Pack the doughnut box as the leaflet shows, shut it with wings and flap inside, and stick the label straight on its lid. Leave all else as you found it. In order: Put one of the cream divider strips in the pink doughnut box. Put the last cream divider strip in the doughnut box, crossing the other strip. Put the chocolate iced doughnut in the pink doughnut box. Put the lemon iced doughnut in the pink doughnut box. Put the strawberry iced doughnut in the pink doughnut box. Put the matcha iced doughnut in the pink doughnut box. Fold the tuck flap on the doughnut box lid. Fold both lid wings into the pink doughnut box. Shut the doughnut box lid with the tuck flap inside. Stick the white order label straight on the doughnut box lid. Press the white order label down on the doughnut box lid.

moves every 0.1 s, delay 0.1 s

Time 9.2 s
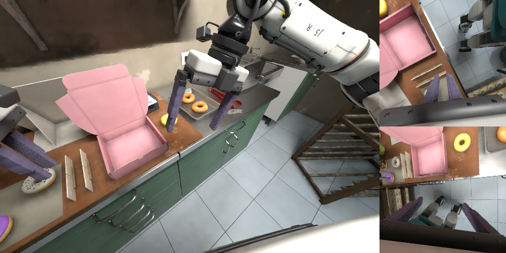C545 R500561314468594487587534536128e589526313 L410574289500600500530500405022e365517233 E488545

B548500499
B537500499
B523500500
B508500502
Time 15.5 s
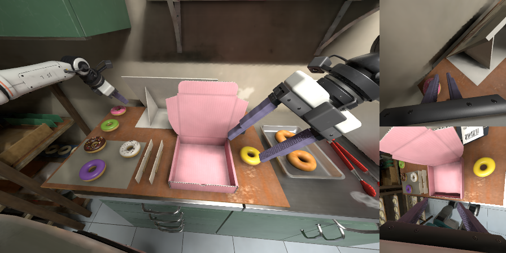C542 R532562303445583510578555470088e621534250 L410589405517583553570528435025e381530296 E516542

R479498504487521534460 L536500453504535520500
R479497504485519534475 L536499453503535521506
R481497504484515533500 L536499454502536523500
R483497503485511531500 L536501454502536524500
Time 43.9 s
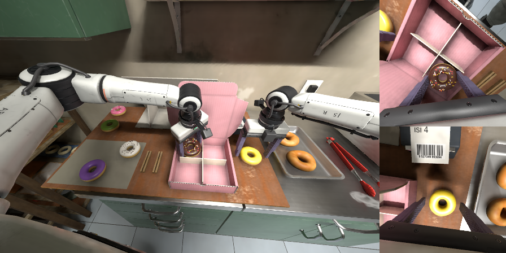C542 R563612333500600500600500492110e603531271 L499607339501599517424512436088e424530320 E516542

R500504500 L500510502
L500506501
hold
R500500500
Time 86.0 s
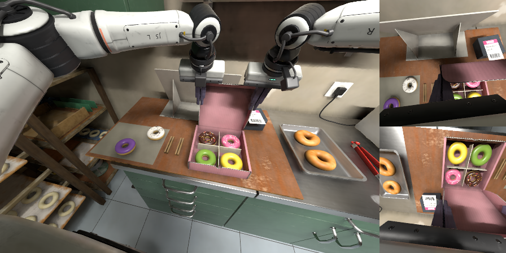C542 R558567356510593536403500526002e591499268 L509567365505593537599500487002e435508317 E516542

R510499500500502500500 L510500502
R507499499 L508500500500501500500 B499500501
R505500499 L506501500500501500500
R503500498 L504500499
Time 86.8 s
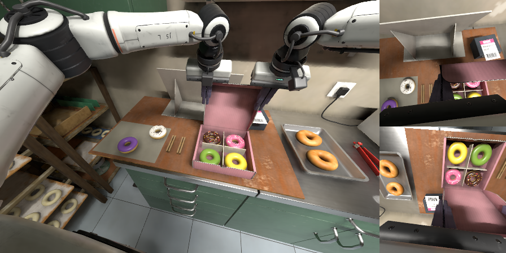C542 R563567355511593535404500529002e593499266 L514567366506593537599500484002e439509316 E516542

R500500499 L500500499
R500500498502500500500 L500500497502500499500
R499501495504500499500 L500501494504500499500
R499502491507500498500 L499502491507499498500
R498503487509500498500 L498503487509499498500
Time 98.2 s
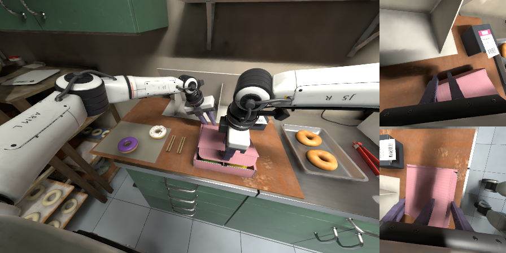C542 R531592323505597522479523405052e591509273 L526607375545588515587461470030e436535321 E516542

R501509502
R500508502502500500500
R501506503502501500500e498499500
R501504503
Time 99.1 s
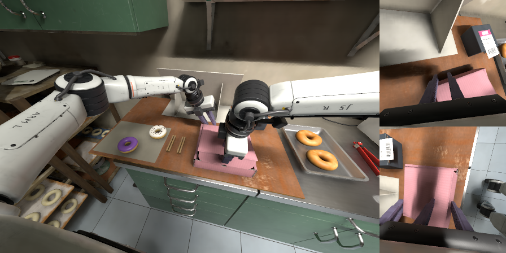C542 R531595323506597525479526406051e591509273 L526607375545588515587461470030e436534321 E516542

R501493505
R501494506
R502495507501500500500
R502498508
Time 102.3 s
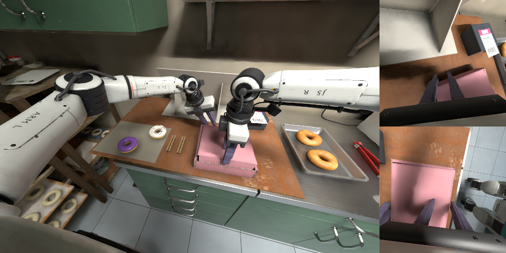C542 R531596321501600501480501402050e589515276 L526607375545588514587461470030e436534321 E516542

R501509502498500501500
R501509502497500501500
R501509502497500500500
R501507502497500500500
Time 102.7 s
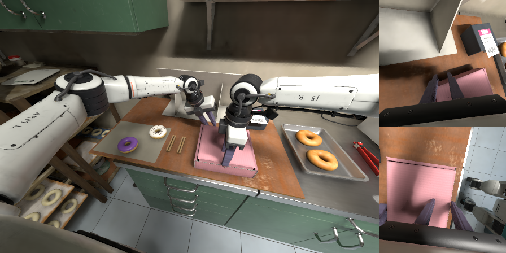C542 R531600322500600499480499402050e589517277 L526607375545588514587461470030e436534321 E516542

R501505501
R501504502499500500500
R501504502
hold
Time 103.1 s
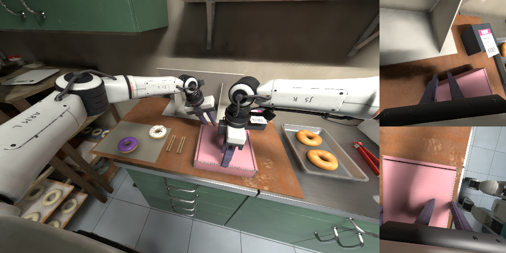C542 R531602322499600496480496402050e588519278 L526607375545588514587461470030e436534321 E516542

hold
hold
hold
R500495501500500500474 L500495501500500500505
R501488502501500500500 L500489502
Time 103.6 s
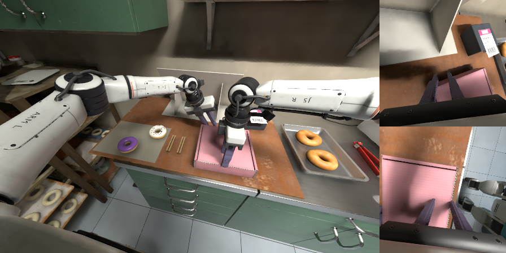C542 R531602322500600496480496402050e588519278 L526607375545588514587461470030e436534321 E516542

R503477505505500500500e505483493 L499479503
R507471508510499500500 L496471502
R518472517518497500500 L488467499500500501500
R528477525525496501500 L480468493499500502500
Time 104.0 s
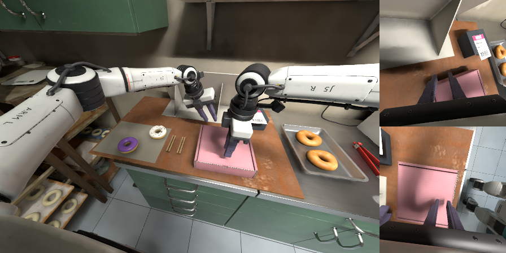C542 R533592325500600507482507402024e590514275 L524597376545588514587461470035e435531321 E516542

R538484531528496501500 L470473487497500503500
R544490535529496501500 L461480481496499503500
R546494536528495500500 L456487478495498502500
R547496535526496500500 L454492477495498502500
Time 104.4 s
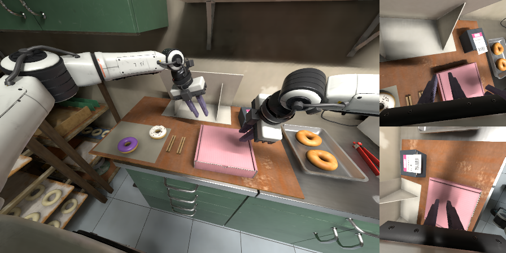C542 R551586339497588548487547413024e607512261 L510586369542590512589463472035e423523319 E516542

R548497535525497500500e529522469 L453495476495499502500
R548496535525497499500 L453496475494499502500e460496482
R546494533525497498500 L456495477494498502500
R543492530525498498500 L461493479495498502500
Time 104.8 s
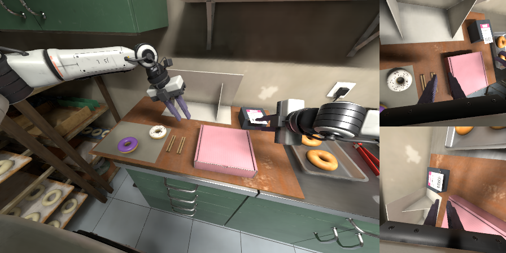C542 R571584354494564577493576436024e620521247 L490583359539592506590463477035e404521312 E516542

R532493522519499499500 L472494485496499502500
R520495513513499499500 L483496491
R510496508507500499500 L491498496
R505499504503500500500 L496499499
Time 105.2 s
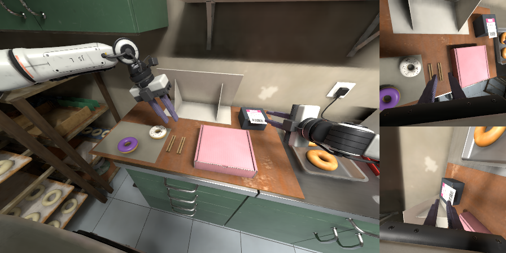C542 R583582362493544590496590456024e626533240 L479581353538593504591464480035e394521306 E516542

R502499502502500500500 L499500499
hold
hold
hold
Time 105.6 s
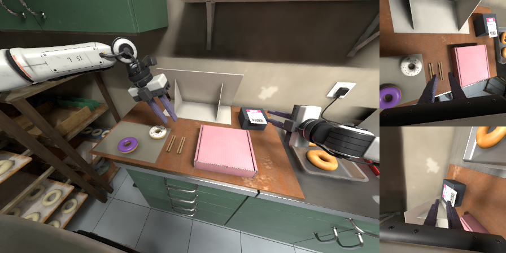C542 R584581363493541591496591458024e626535239 L479581353537593503591464480035e393521305 E516542

R499506501
R499514502499500500500
R499523504e497520505
R498529506499500501500e497529504
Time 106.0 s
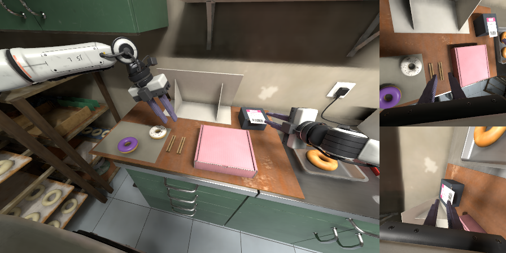C542 R584585363493542590496590458024e626536240 L479581353537593503591464480035e394521305 E516542

R499529509499500501500e495526507
R499521513e493521510
R498513515e493518509
R499508514e493513509
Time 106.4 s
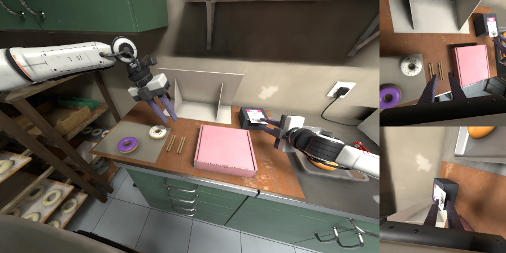C542 R583595367493543590495590457024e624547243 L479580353537593503591464480035e394521305 E516542

R500502511e495505508
R499496509e497499506
R500493506e498497505
R500494503e500497501
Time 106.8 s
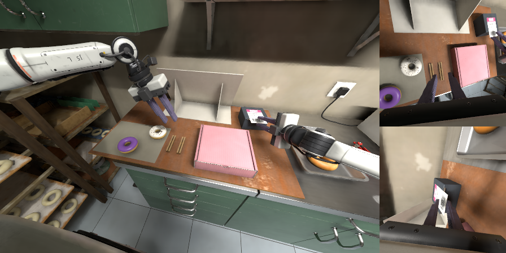C542 R583597372493543590495590457024e621550247 L479580353537593503591464480035e394521305 E516542

R500497500e500498501
Re500497501
R500500500
hold
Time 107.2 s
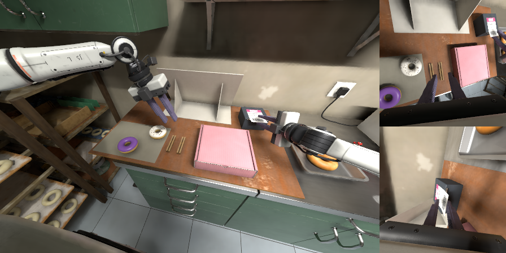C542 R583595373493543590495590457024e621548247 L479580353537593503591464480035e394521305 E516542

R500500500499500500476
hold
hold
hold
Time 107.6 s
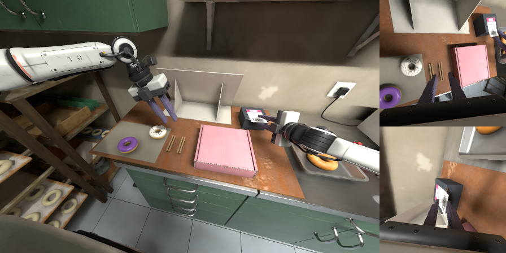C542 R583595373493544590495590456024e621548247 L479580353537593503591464480035e394521305 E516542

hold
hold
hold
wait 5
R500499500
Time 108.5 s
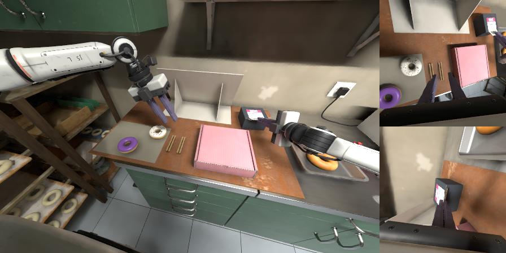C542 R583595373493544590495590456000e621548248 L479580353537593503591464480035e394521305 E516542

R500496500
R500492500
R500485500
R499479499
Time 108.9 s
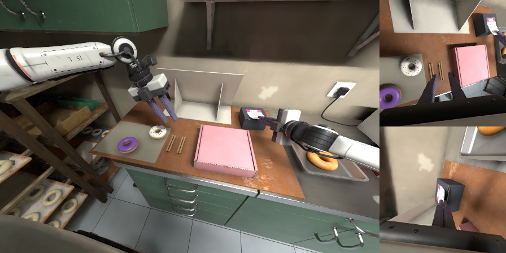C542 R583593373493544590495590456000e621547247 L479580353537593503591464480035e394521305 E516542

R499474499501500500500
R497472498
R489471493
R479473487499501500500
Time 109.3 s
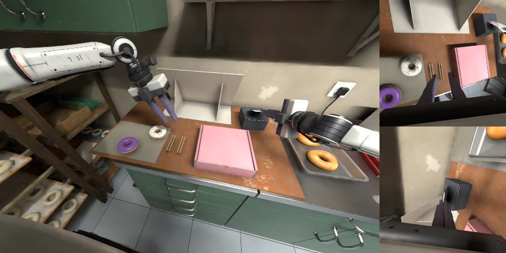C542 R582581372493543590495590457000e622541247 L479580353537593503591464480035e394521305 E516542

R469478479497502501500
R460483473496502501500
R456489470495502501500
R454494469493502501500
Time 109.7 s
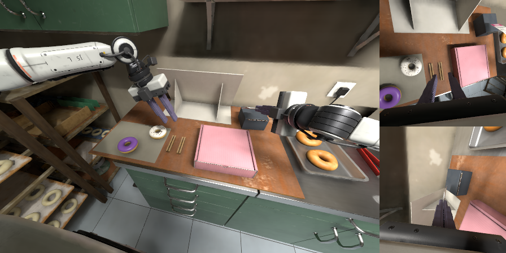C542 R569573364494546589493588454000e622537247 L479580353537593503591464480035e394521305 E516542

R453498468491501501500e485487522
R454502468490501501500e483485524
R456506469490502501500
R460508472490503501500
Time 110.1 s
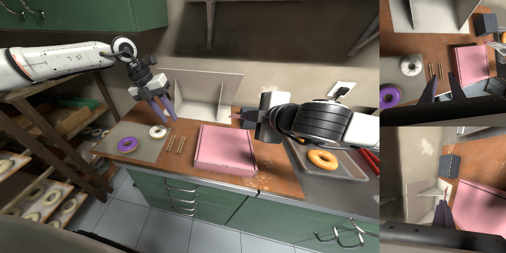C542 R547571348496558582490581442000e617532256 L479580353537593503591464480035e394521305 E516542

R472509480492502501500
R483507488495501501500
R492505494497501501500
R496502497
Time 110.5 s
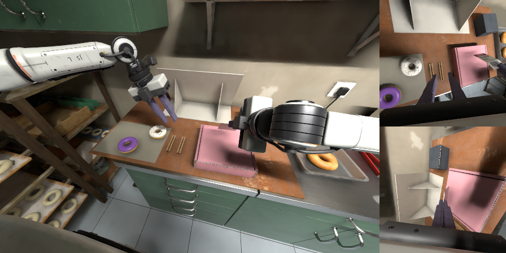C542 R536575340497566575487575435000e609530264 L479580353537593503591464480035e394521305 E516542

hold
hold
hold
R500504501
R501508501
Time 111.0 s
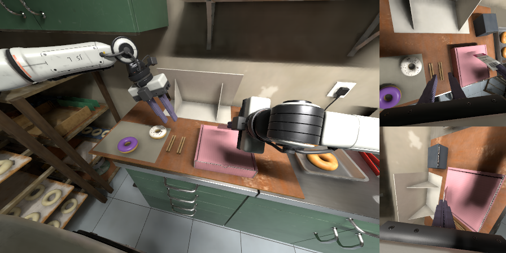C542 R535575340497566575487574434000e608530265 L479580353537593503591464480035e394521305 E516542

R501513500500500499500
R501517499
R499518497499500500500
R499517494497500501500
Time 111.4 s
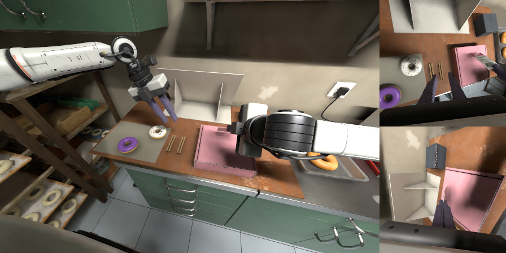C542 R536580340498566575488574434000e608533266 L479580353537593503591464480035e394521305 E516542

R498516490495500501500
R498516489494500501500
R498517490493500501500
R498518491492500502500e499501501
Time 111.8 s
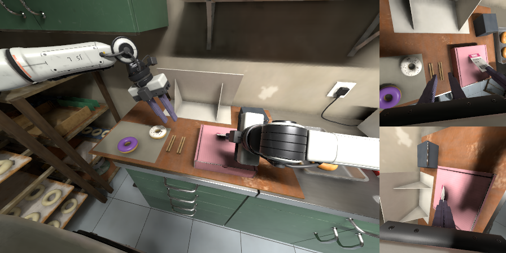C542 R535587337497570571487571430000e608536266 L479580353537593503591464480035e394521305 E516542

R498519493491500502500
R499517496491500502500
R500514497492500501500
R500509499495500501500
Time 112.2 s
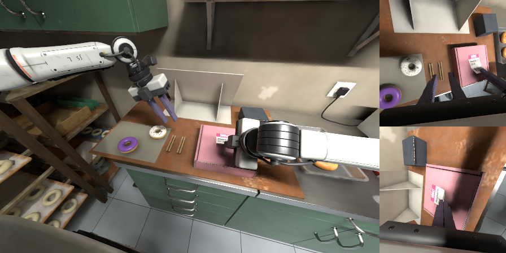C542 R534596333495579561485560421000e608537266 L479580353537593503591464480035e394521305 E516542

hold
R500501499499500500500
hold
hold
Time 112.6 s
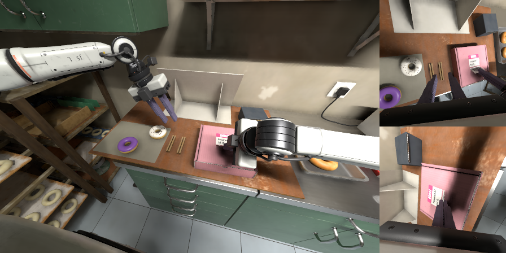C542 R534598333494582557484556419000e608538266 L479580353537593503591464480035e394521305 E516542

R500501499500500500516
hold
hold
hold
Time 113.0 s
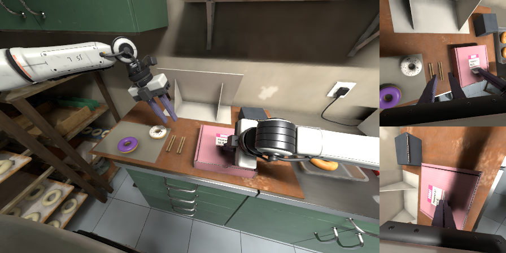C542 R534598333494582558484556419002e608538266 L479580353537593503591464480035e394521305 E516542

hold
R500499499499500500500
R500500497496500501500
R499500492491500502500
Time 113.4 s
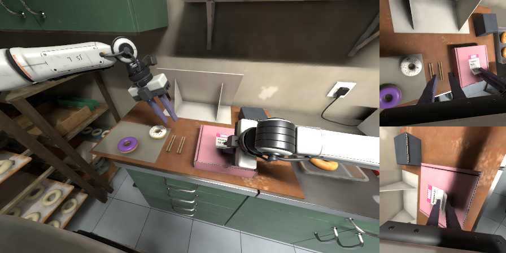C542 R534598332494582557484555418016e608538266 L479580353537593503591464480035e394521305 E516542

R498499487487500502500
R497494485487500502500
R496491486488500502500
R497489491493500502500
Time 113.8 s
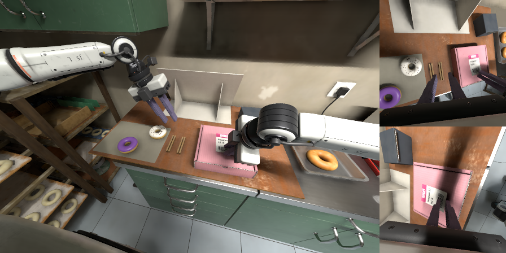C542 R533597328492590543483541410016e607535267 L479580353537593503591464480035e394521305 E516542

R499491496497500501500
R500494498
R500497500
hold
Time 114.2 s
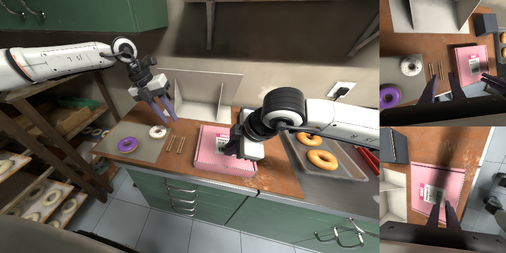C542 R533593325490593536482534408016e607533267 L479580353537593503591464480035e394521305 E516542

hold
hold
R501503508492500498512
R503506516485501496500
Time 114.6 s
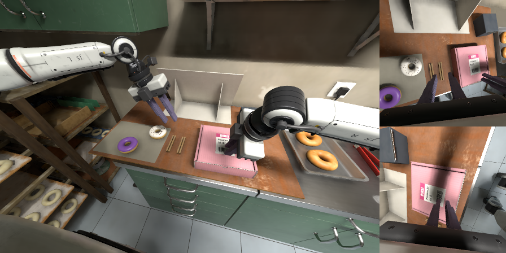C542 R533593325491593535482533407016e607533267 L479580353537593503591464480035e394521306 E516542

R503508520481502495500 L499501501499500500500
R503511521479502494500
R502514518482501495500
R501518510490501497500
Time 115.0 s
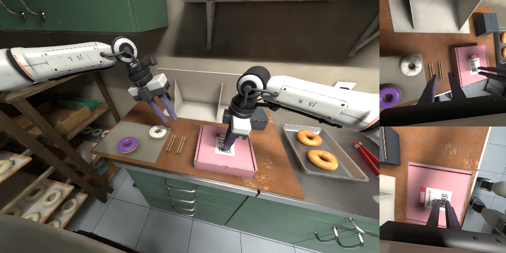C542 R534597334498600506482505402016e593532278 L479580353537593502591464480035e394521306 E516542

R502517504497501498500
R501511501
R501502504501500500500
R502496509
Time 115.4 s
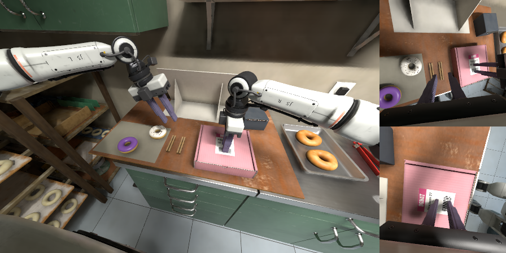C542 R534603336501600500481500402028e585535282 L478580353537593502591464480035e394521306 E516542

R504493517 L500500501
R505496525
R504502524
R502508513
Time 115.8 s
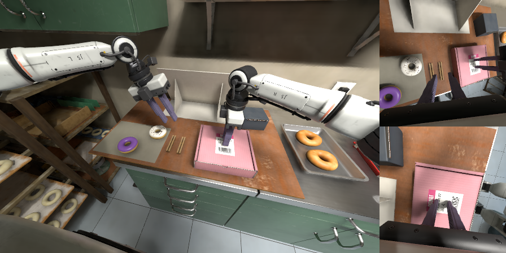C542 R536601344500600499481499402028e581534283 L479580353537593502591464480035e394521306 E516542

R501506505
R501498502
R501487500
R501469498
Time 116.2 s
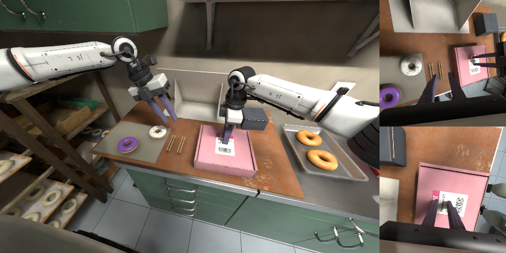C542 R536602346500600500481500402028e578535284 L479580353537593502591464480035e394521306 E516542

R505459490
R512460476
R518469464
R523479456
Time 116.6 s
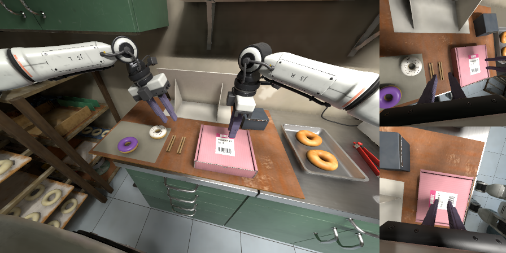C542 R540585339500600501481501402028e584527281 L479580353537593502591464480035e394521306 E516542

R525487451
R525491449
R525493449
R526495449e535497465
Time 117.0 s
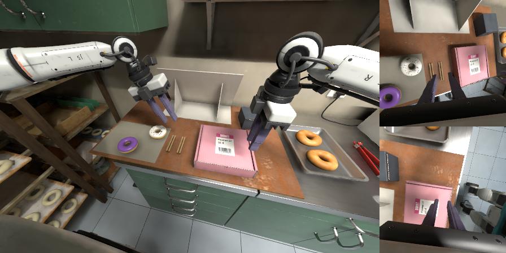C542 R550580318500600501481501402028e603525269 L479580353537593502591464480035e394521306 E516542

R526495449
R525493449
R522492455
R516493466
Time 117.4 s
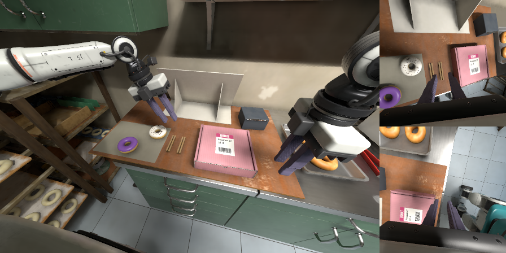C542 R560577299500600501481502402028e618524252 L479580353537593502591464480035e394521306 E516542

R510494479
R505497489
R502499495
hold
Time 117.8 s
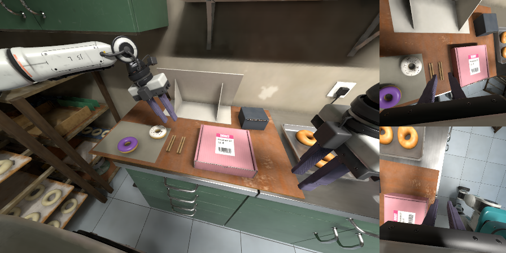C542 R565574288500600501481501402028e623524243 L479580353537593502591464480035e394521306 E516542

hold
hold
hold
hold
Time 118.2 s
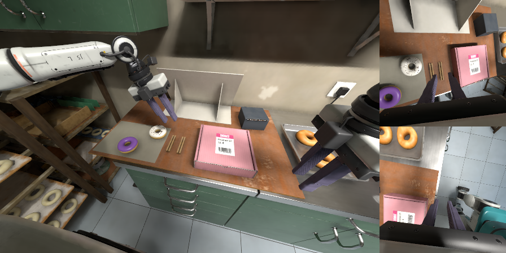C542 R565574288500600500481500402028e623524243 L479580353537593502591464480035e394521306 E516542

hold
hold
hold
